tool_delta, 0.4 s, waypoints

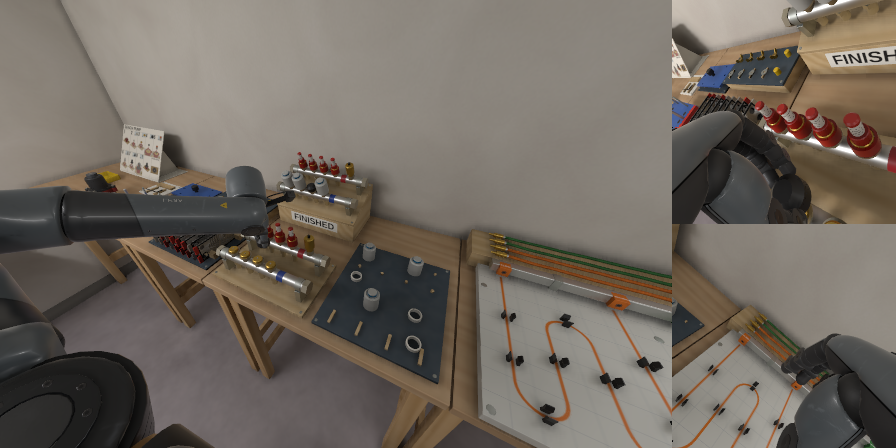R 470 172 101, 0 100 -1, 37 1 93, 96, tips 17 -13 122, 29 106 123, 6 107 125, -18 107 121. L -209 406 496, 4 100 -8, 48 -9 -87, 29, tips 16 -23 123, 26 -69 125, 6 -69 124, -14 -43 56. Base. Head 22 36. Camera 575, 0 58 81, 100 0 0

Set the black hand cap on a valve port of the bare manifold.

R500500500 L473488539501500485485t502486497i499509498m500506498r500501501 B500500500
